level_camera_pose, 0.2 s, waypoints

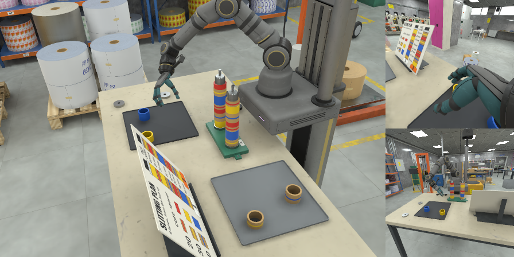R -132 706 1165, 39 77 -50, -79 0 -61, 64, tips 12 1 104, 18 77 106, 3 78 105. Base. Camera 1646, -3 59 81, 100 5 0
R467676541539577450421500439064t500500500i500500500m500500500 B500500500

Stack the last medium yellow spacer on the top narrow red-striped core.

R452685538532577445413500450065i500501500
